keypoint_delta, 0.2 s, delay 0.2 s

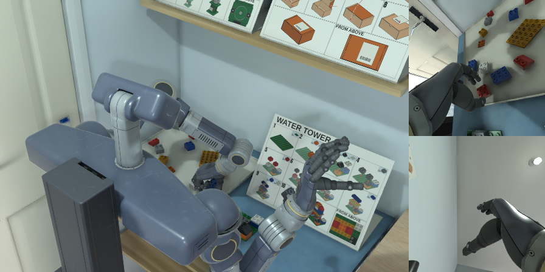R 317 699 882, 91 -42 -8, -40 -90 16, 96, tips 15 -12 123, 21 106 124, 4 106 125, -13 107 122, -28 104 102. L 22 1183 1353, 0 100 0, 89 0 -45, 40, tips 15 -19 124, 24 -75 125, 6 -75 125, -10 -40 66, -22 -39 59. Base. Camera 1229, 0 58 82, 100 -1 0

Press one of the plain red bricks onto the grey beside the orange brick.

Rt500500500i500500500r500500500 L500518500493500504507500497t500496500i500504500m500505500r500500500l500500499 B500500500
